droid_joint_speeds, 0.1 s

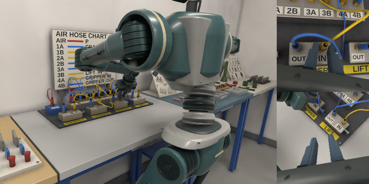R joints 91 86 -95 127 98 -54 -18, 398 -260 210, 32 47 -83, 82 -57 0, 23. L joints 74 3 -100 87 39 -71 85, 499 -91 75, 56 -13 -82, -21 -98 2, 20. Torso joints 424. Base. Camera -397 653 408, 69 -68 -25, -69 -72 6

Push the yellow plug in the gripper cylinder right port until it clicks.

[0.00, -0.01, 0.00, -0.01, 0.00, 0.00, 0.00, 0.79, -0.02, 0.00, -0.01, -0.03, -0.02, 0.03, -0.01, 0.82, 0.000, 0.000, 0.000, 0.00]
